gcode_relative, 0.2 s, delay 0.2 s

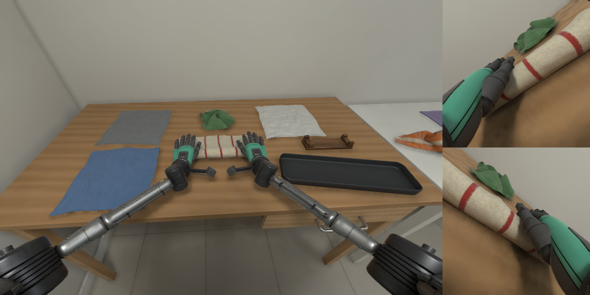R 628 -112 840, 48 2 -88, 88 4 48, 27, tips 55 103 75, 26 139 103, 4 153 102, -18 145 97, -40 123 85. L 614 123 839, 47 2 -88, -88 -4 -47, 29, tips 51 -105 75, 27 -143 97, 4 -153 102, -17 -145 97, -40 -123 85. Base. Head 0 40. Camera 106 0 1386, 73 0 -68, 0 -100 0

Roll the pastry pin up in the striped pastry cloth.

T1 G91 G1 X7.6 Y-0.3 Z0.0 A0.0 B0.0 C0.0 S29.4
T1 M100 (thumb) -2.3 1.0 0.1
T2 G91 G1 X7.1 Y0.8 Z0.0 A0.0 B0.0 C0.0 S27.7
